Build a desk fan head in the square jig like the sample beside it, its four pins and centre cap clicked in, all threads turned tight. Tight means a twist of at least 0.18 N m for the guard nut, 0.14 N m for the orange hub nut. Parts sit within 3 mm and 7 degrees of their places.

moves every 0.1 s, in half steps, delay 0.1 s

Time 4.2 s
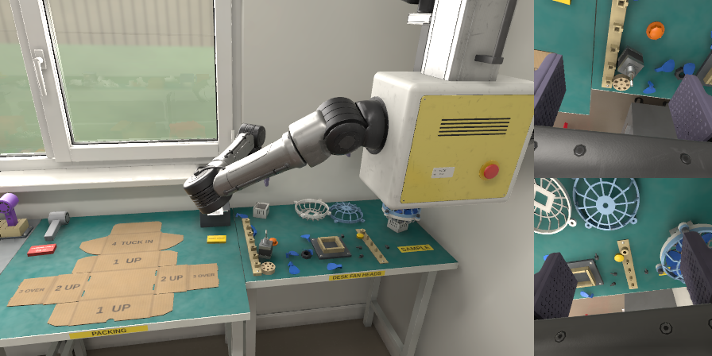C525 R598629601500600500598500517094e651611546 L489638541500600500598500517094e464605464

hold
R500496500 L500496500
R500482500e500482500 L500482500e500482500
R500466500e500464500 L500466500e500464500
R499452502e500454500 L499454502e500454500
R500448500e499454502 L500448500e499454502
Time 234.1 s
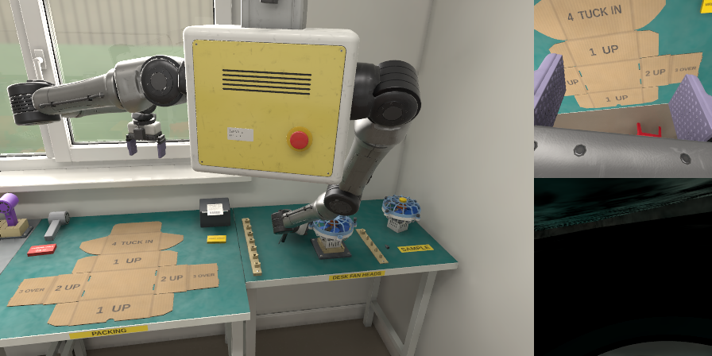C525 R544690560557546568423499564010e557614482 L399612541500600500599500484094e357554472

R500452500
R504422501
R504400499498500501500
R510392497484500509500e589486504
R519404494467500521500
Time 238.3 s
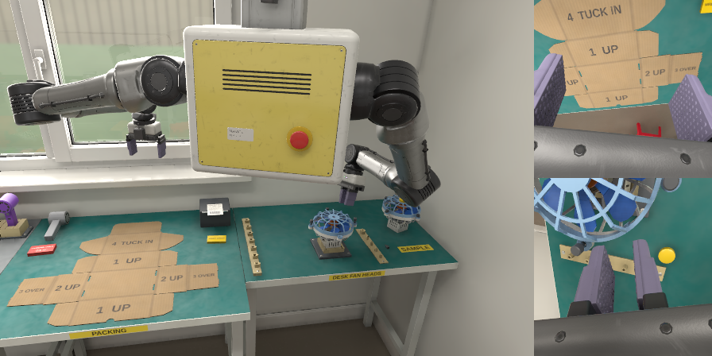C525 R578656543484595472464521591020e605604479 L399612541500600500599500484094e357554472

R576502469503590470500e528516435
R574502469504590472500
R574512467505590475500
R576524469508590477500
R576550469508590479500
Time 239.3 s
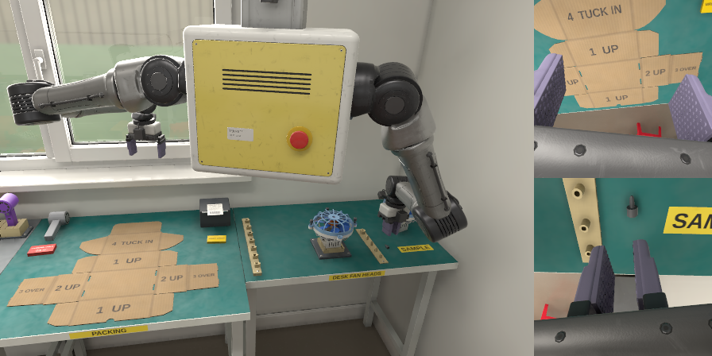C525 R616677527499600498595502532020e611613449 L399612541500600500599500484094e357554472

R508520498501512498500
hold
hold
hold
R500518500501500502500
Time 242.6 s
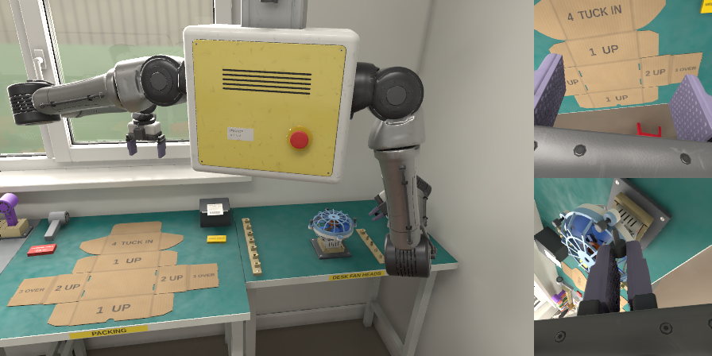C525 R593653519453576544546564438010e585625425 L399612541500600500599500484094e357554472

R442494482489554574500e395512490
R444494481488546577500e406504493
R446492481484540580500
R446492479481534583500
R446492481479528584500
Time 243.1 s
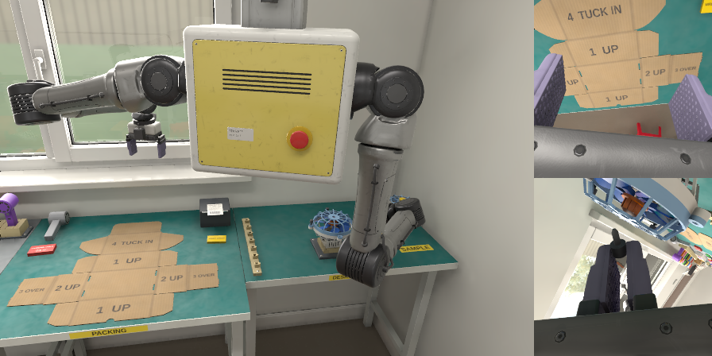C525 R578651514434540563465558426010e559627422 L399612541500600500599500484094e357554472

R448494480477520584500e449492490
R450508480478514580500e471494486
R459526481482508570500
R476536489489504545500
R489534497495500518500
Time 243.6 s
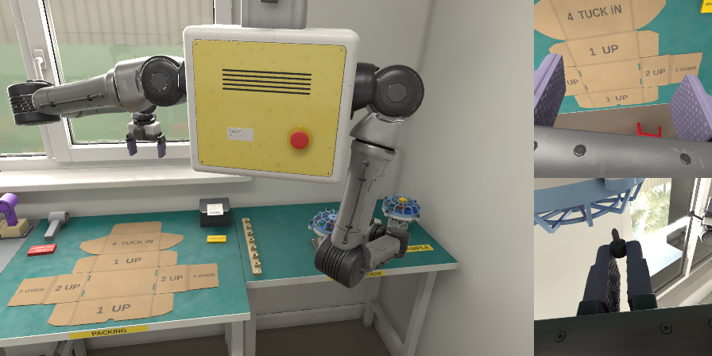C525 R565654508428502570430503428010e546625420 L399612541500600500599500484094e357554472

R498520499
hold
R500502500
hold
hold
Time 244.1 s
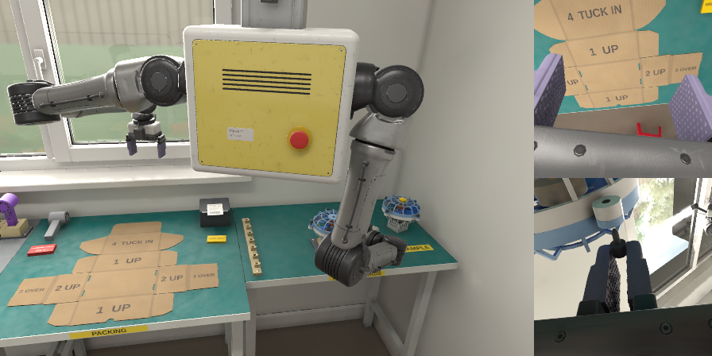C525 R564658508428500570430500428010e546626421 L399612541500600500599500484094e357554472

R500504500
R500508500
R500510500
R500508500
hold
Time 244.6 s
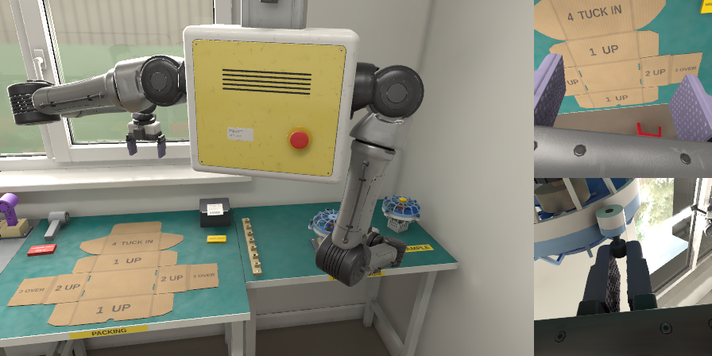C525 R565659508428500569431500428010e547626422 L399612541500600500599500484094e357554472

R500502500
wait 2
R500500500502500499510
R500500500502500499507
R500500500500500500500
hold
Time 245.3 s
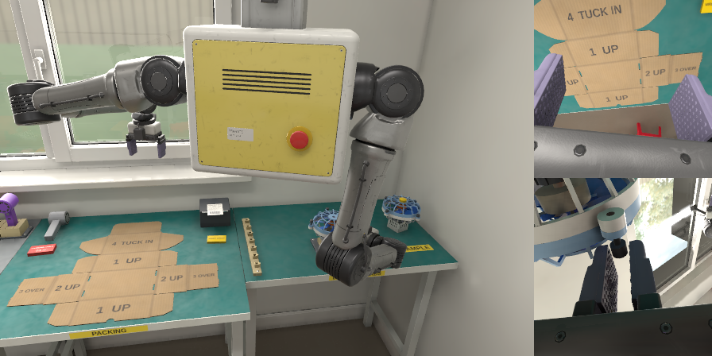C525 R565660508428499569431501428019e547626422 L399612541500600500599500484094e357554472

hold
hold
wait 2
R501480502503500495500 L518506497500504500460
R501460504506500486483 L540514494500510500460
R507458508519498459500 L565522493500518500460
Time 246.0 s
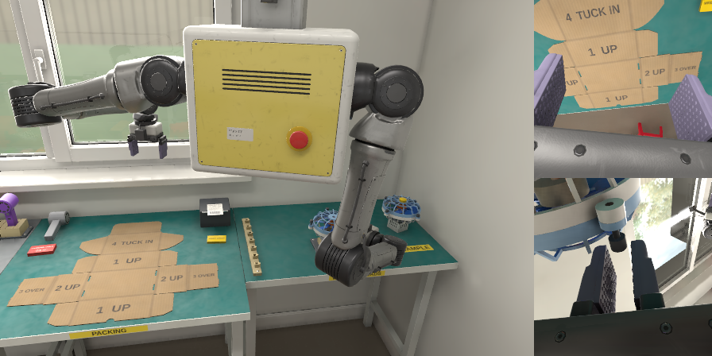C525 R564657509428501569431504428017e547626421 L402613541500600500598500482094e358555472

R513466515532494432500 L585528491500522500500
R514476519537488422500 L597532490500524500460
R514486519538484419500e520502496 L601534488500526500460
R514496519538480419500 L601534488500526500460
R514500519536474420500 L603534488500526500460
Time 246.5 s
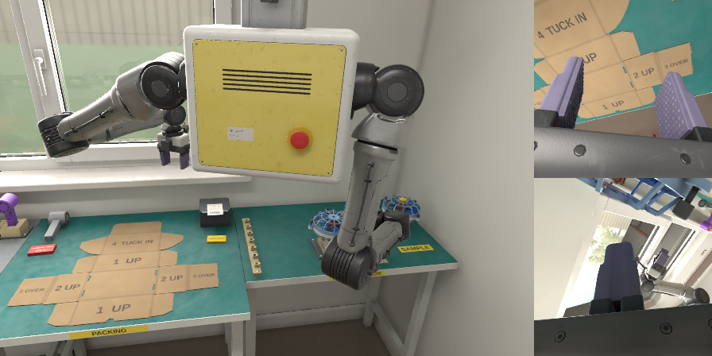C525 R568650513431527567460563433000e549626418 L426621538500600500592500461060e367576479

R518504518535468423500 L605534487500528500460
R517506516534464425500 L605534487499528498460
R513506517532460426500 L603534490499526498463
R513506517528456427500 L603534488500526500500
R515504516527450429500e566500509 L605534487500528500500
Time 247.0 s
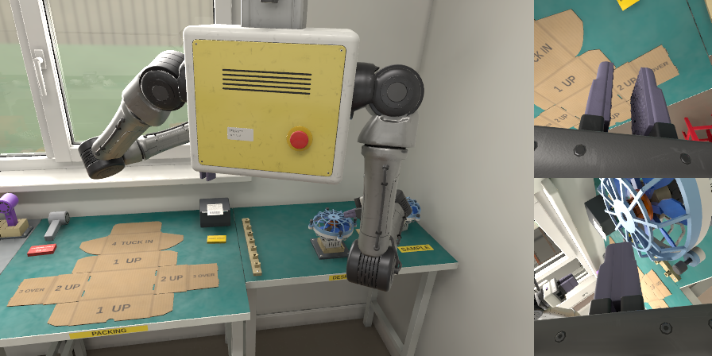C525 R571651518440555558537583458000e562626417 L454631535500600500579500439015e385595488

R517504516525446432500e567498513 L603534488500528500500
R515504516522442435500e574494517 L603534488500526500500
R517504516518438436500e582488523 L603534488500526500500
R517504516515434439500e584484529 L603534488499526498500
R517504516514432443500e582482536 L603534488499526498500
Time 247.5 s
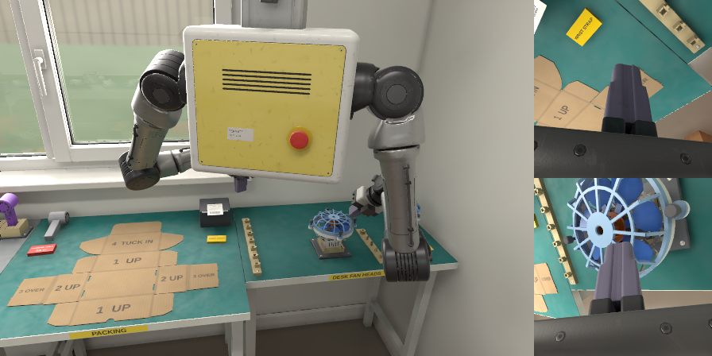C525 R576652522456579543589545510000e582625421 L483640531499600500561500421000e407607497

R517504514511428447500e582478542 L603534488500528500500
R517502514507426448500e578474550 L603532488502528499500
R517502516502422451500e571470556 L603532490502526499500
R517502516499420456500 L603534488500526500500
R517506516496420459500 L603534488499526498500
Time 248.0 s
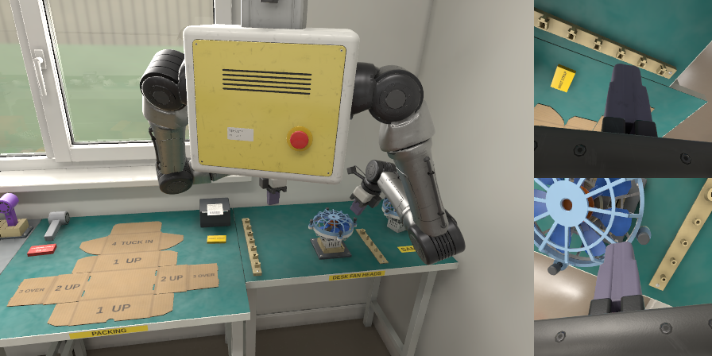C525 R580654526475594523569500572000e603618433 L511649528499600500539500408000e431612502

R517508514493418462500 L601532488499526498500
R517514514488418468500 L593530489500524500500
R517520514488422472500 L581526490500522500500
R512520511487438479500 L560520492499516498500
R506514507490458486500 L538512495499510498500
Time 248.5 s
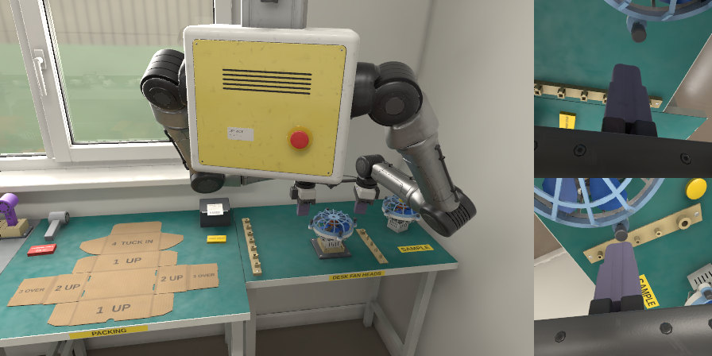C525 R585657530496600504500496600000e616609451 L536658525500600500517500401000e455611505

R501508504496480495500 L516506497
R502504499499494498500
hold
hold
R498510501 L501512502
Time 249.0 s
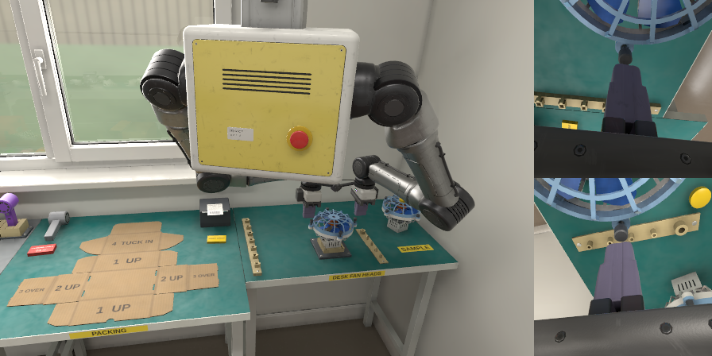C525 R586659530500600500486500599000e617607455 L540659524500600500514500401000e460611505

R496524501e487510498 L501524502
R496526499e487512498 L500524500500502500500
R498520499 L499520498
R500518500 L500518500
R501524498 L498522499
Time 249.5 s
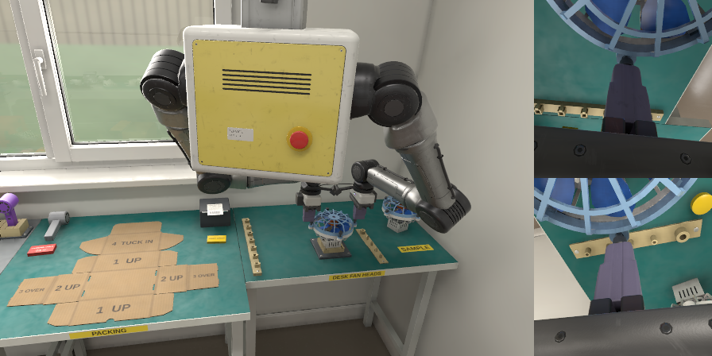C525 R586663531500600500486500599000e615609455 L540663525500600500513500401000e461611504

R501526496 L497526497
R500530494 L496530495
hold
hold
R502534491 L497528497
R502538491 L497530497
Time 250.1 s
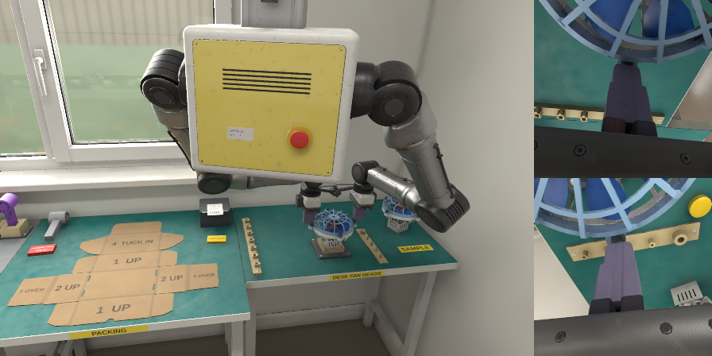C525 R585664532499600500486499599000e615609455 L540665525501600500513499401000e461612503

L497532497
R501538489
hold
hold
R501540489 L497534497
R501544489 L497536497
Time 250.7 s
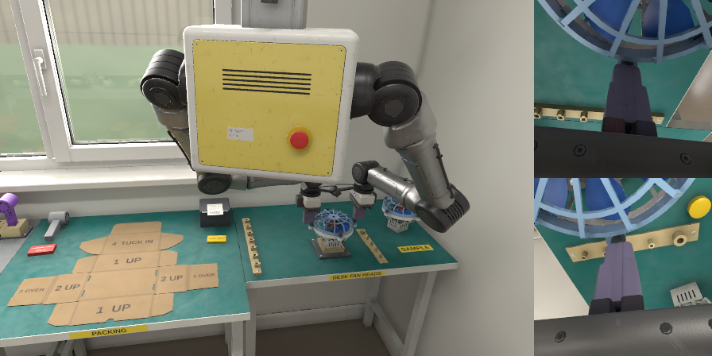C525 R585664532498600500486499599000e615609455 L540665525501600499513499401000e461612503

R501502498500500500510 L501500496500500500500
R499500498500500500505 L501500498
hold
hold
hold
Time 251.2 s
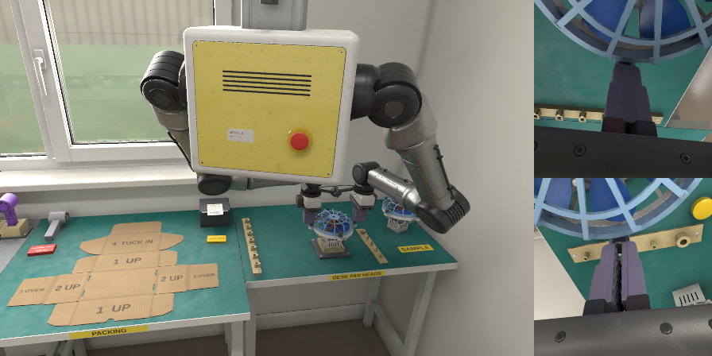C525 R586665531498600500486500599008e615610455 L540665524501600499513499401000e461612503

hold
R502500499501500498510 L498500499500500500514
R502498499501500496520 L494498500501500502520
R501498498
hold
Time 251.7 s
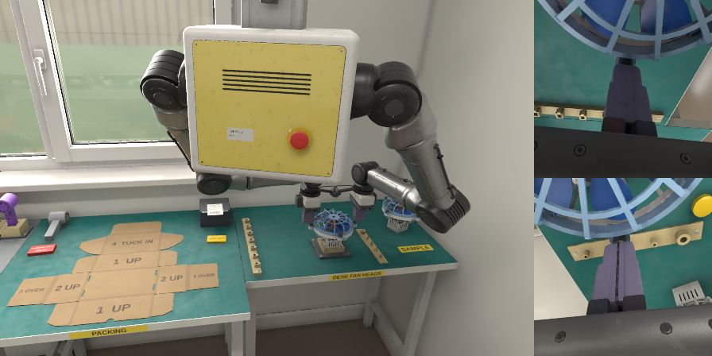C525 R586664531500600500486500599000e615609455 L539664524500600499513499401000e461612503

R502502499
hold
hold
R500502500 L500502500
R500506500 L500508500
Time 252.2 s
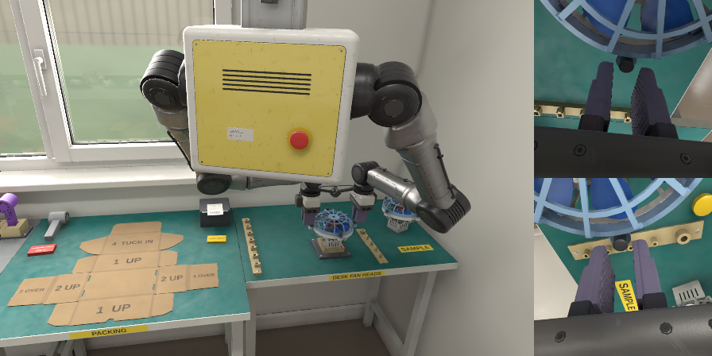C525 R586664531500600500486500599020e615609455 L539664524500600500513500401020e461612503

R500512500 L500512500
R500514500 L499512498
R500510500 L499510498
R500506500 L500506500
hold
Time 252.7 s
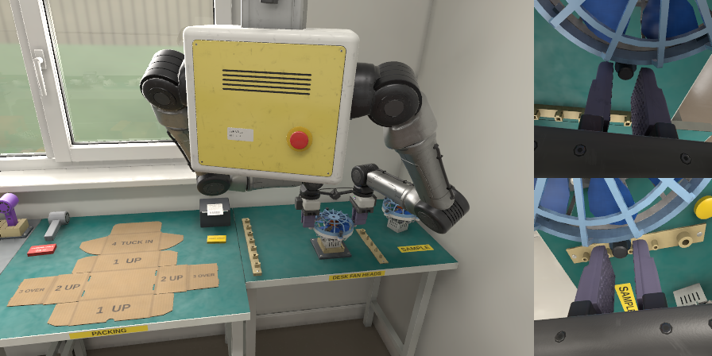C525 R586667531500600500486500599020e614610455 L539667524500600500513499401020e461612503

hold
R500500500500502500487 L500500500500500500487
hold
R500500500500500500500
hold
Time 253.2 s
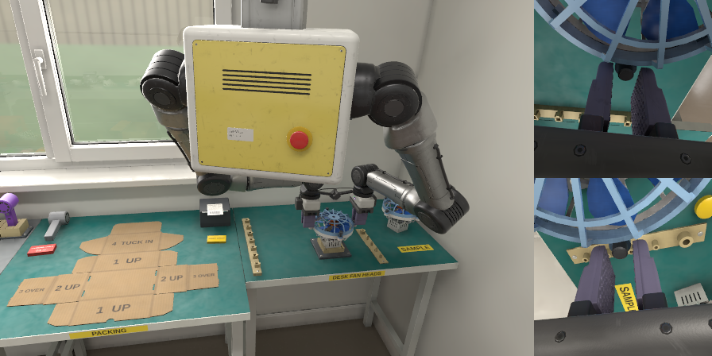C525 R586667531500600500487500599017e614610455 L539667524500600500513499401020e461612503

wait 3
L500500500
R500498500 L500498500
R500494500 L500496500
R500494500 L500494500
R500494500
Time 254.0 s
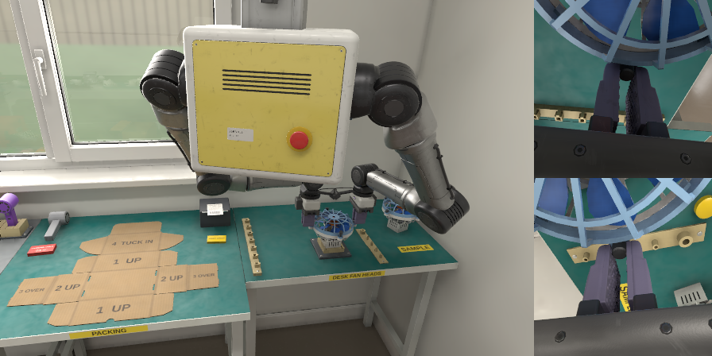C525 R586666531500600500486500599011e614610455 L539666524500600500513500401011e461612503

hold
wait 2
R500502500
R500504500 L500502500
R500504500 L502504499
R500504500500500500510 L500504500500500500510
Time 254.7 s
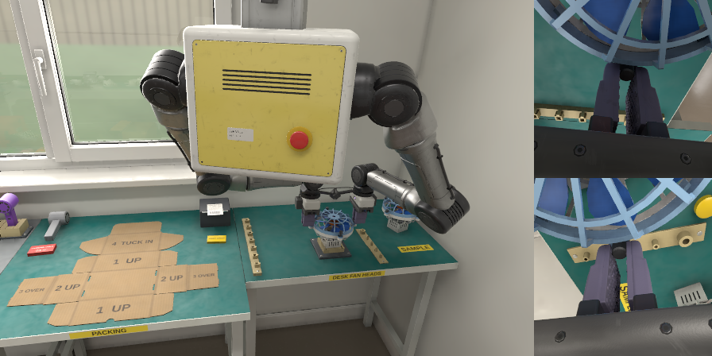C525 R586667531500600500486500599010e614610455 L539666524500600499513499401011e461612503

hold
hold
L500502500
hold
hold
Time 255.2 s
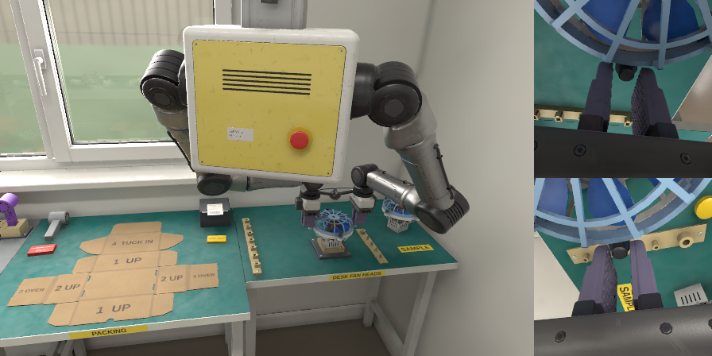C525 R586667531500600500486500599020e614610455 L539667524500600499513499401021e461612503

hold
hold
R500480500 L500478500
R500460500 L500458500
R501454502 L501454502
R501462502 L501464502
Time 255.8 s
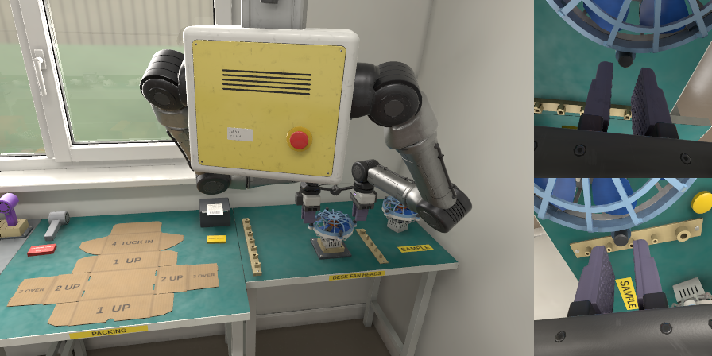C525 R586662531500600500486500599020e616609455 L539661524500600500513500401021e460612504

R500478500 L500480500
hold
hold
hold
R498500501 L498500501
R492500500 L493500498 B501497500
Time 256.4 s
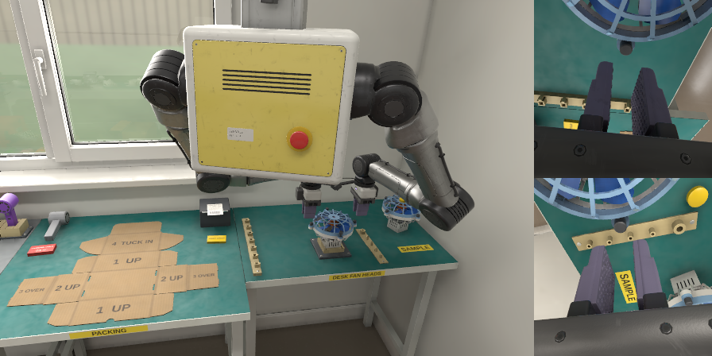C525 R586658531500600500486500599020e617608455 L539658524500600500513499401021e460611505

R487500498 L487500498 B502494500
R484500496 L484500496 B503491500
R480500496 L480500496 B504489500
R474500495 L474500495 B504488500
R472500496 L474500495 B504487500
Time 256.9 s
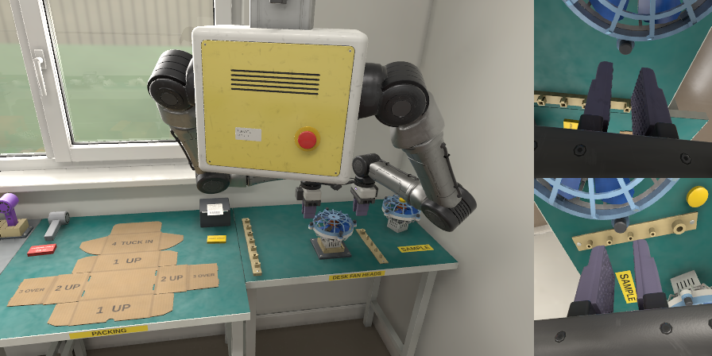C525 R586658531500600500486500599020e619609456 L539658524500600500513500401021e460612505

R473502494 L474502495 B505487500
R475500495 L476500497 B505488500
R479498498 L479498498 B503489500
R482500497 L482500495 B502491500
R488502495 L488502493 B502494500
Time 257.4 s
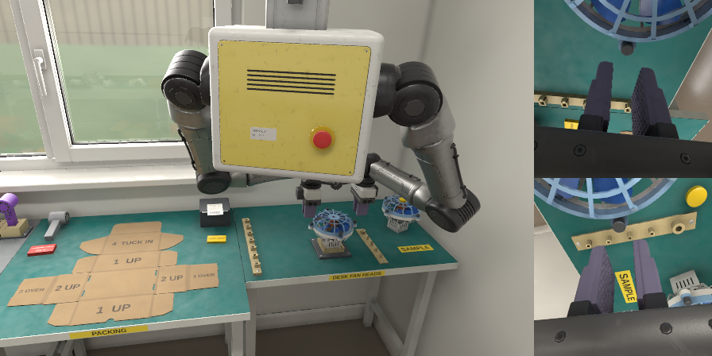C525 R586657531500600500486500599020e623610458 L540657524500600500513500401021e460613505

R492500500
L496500501
hold
hold
hold
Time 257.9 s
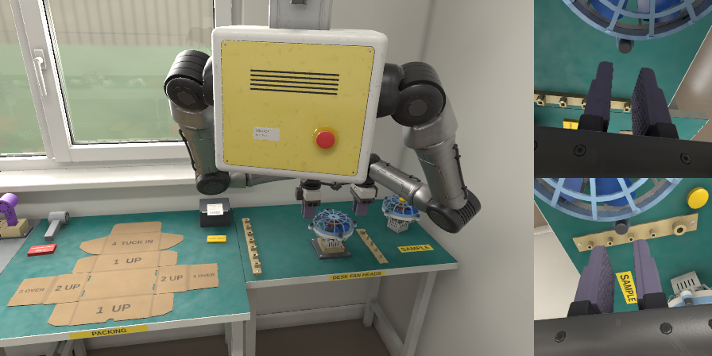C525 R585658531500600500486500599020e624611458 L539658524500600499513499401021e460613505

R500498485500484500479 L501500516500516500479
R498498467500462500500 L501498531500536500500
R499498448500440500500 L503496551500558500500
R497498434500424500500 L507496565500574500500
R488500433500414500500 L514498569500584500500
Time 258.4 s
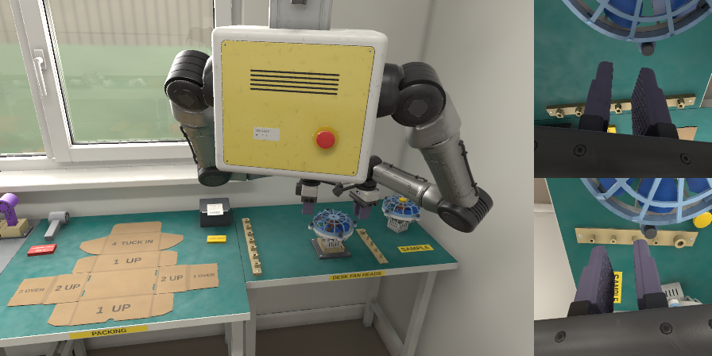C525 R585657522500600500454500589017e629608455 L540657532500600499480499402021e460609511

R477500438498410501500 L525500563500588500500
R462502449498410501500 L540500555501590498500
R451504456498410501500e503496510 L552502547501590498500
R442506467500414500500 L558504535500584500500
R440506474500422500500 L562506525500576500500
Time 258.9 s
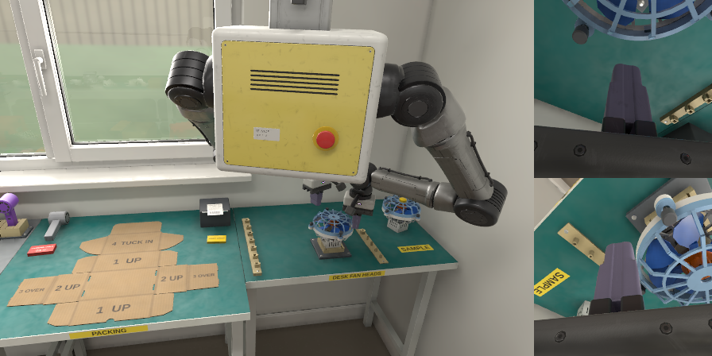C525 R576658508500600500403500525000e637603453 L550658547500600500414500449000e471597523

R452504485500442500500 L549504517502558499500
R468504491498462501500 L531502512502538499500
R484502494498482501500 L514502504500518500500
R495500497500494500500
hold
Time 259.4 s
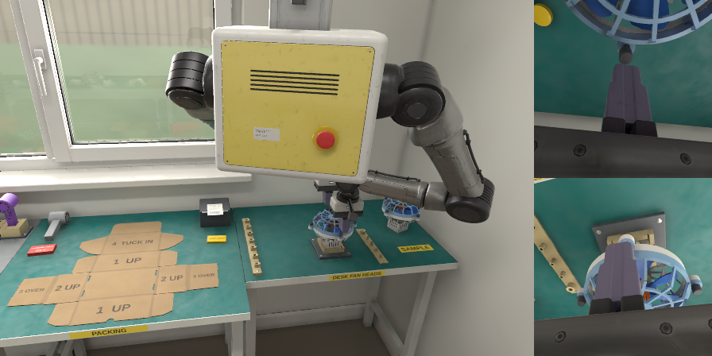C525 R566659504500600500401500485000e633604459 L559659551500600500401500485000e485591525

hold
R501512502501502502500 L498512501
R498524501 L498524501
R498526499 L499524498
R499522498 L499520498
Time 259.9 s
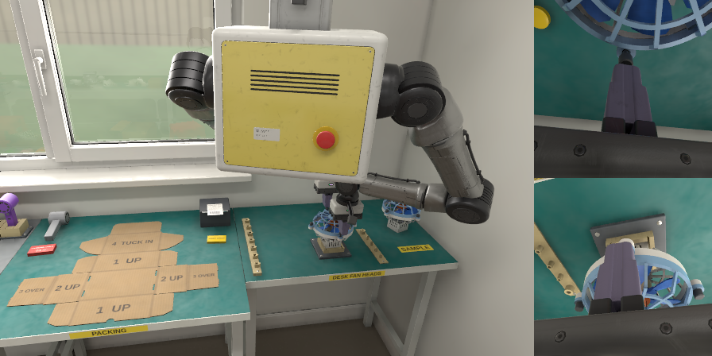C525 R566662504500600500401500485000e633604458 L559662551500600500401500485000e486592524

R500518500 L500518500
R501522498 L499522498
R501524498 L498524499
R501528496 L495528497
R501524498 L497522497
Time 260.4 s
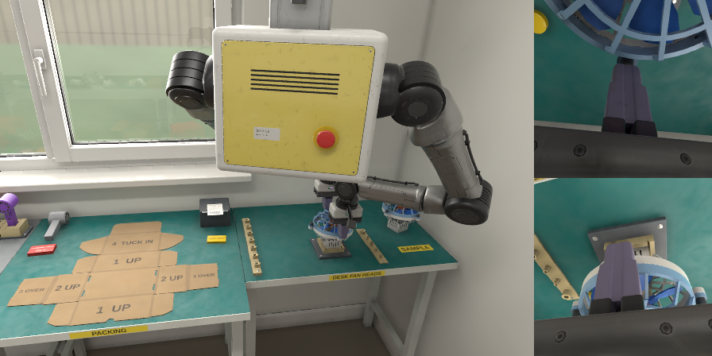C525 R566665505499600501401499485000e632605458 L559665551500600499401500485000e487593522

hold
hold
R501514498 L497514497
R501508498 L497506497
R501502498 L498502499
R503498497498500499520 L499498498502500499520
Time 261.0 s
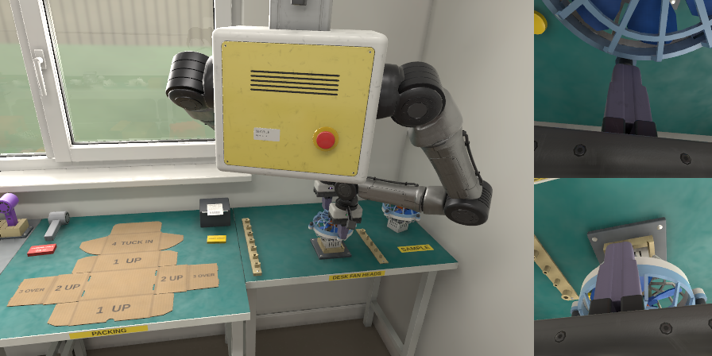C525 R566665505499600501401500485000e632605458 L559665551500600499401500485000e487593522

R502496499 L499496498
R500498500500500500500
hold
hold
R502500499
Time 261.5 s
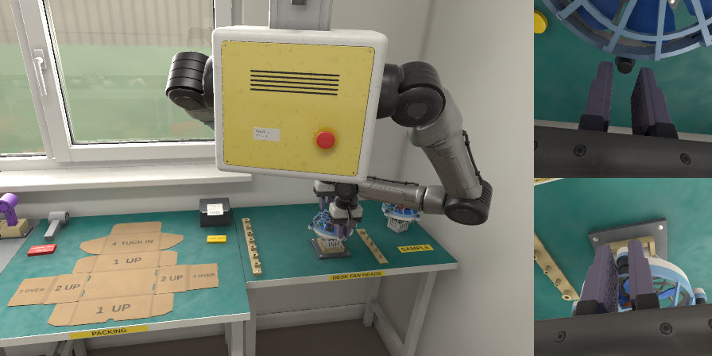C525 R566665504500600500401500485017e632605458 L559664550500600500401500485020e487593522

hold
R500506500 L500506500
R500512500 L500512500
R500512500 L500512500
R500510500 L500510500
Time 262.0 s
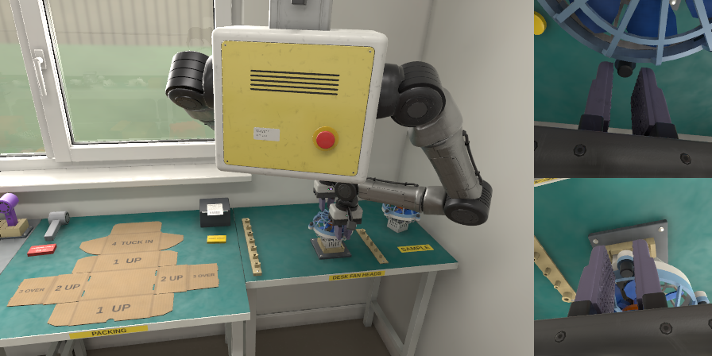C525 R566666504500600500401500485020e632605458 L559666550500600500401500485020e487593522

hold
hold
R500500500500500500487 L500500500500500500487
hold
hold
hold
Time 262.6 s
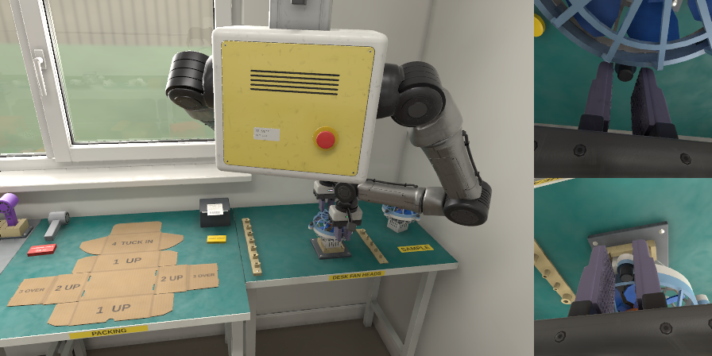C525 R566667504500600500401500485016e632606458 L559667550500600500401500485018e488593521

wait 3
R500498500
R500496500 L500498500
R500494500 L500494500
R500494500
L501496502
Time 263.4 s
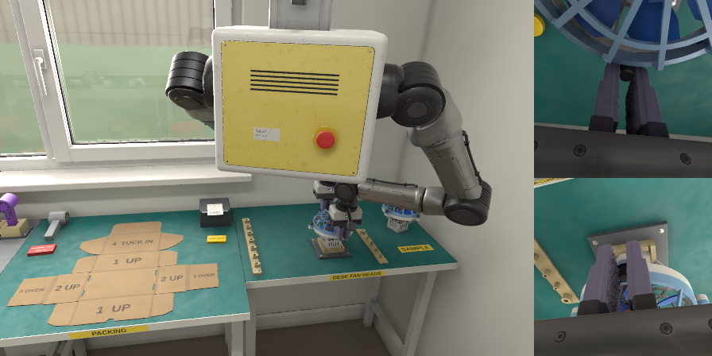C525 R566666504500600500401500485010e632605458 L559666550500600500401500485010e487593522

hold
R500498500
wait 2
R500500500 L500500500
R500504500 L500502500
R500504500 L500504500
R500504500500500500510 L502504499500500500510
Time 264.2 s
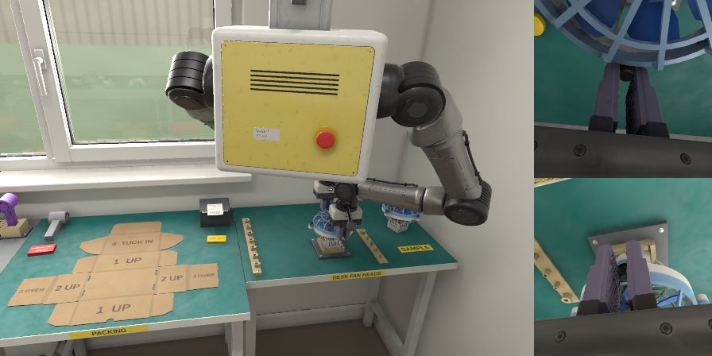C525 R566667504500600500401500485011e632605458 L559666550500600500401500485011e487593522

hold
hold
hold
hold
hold
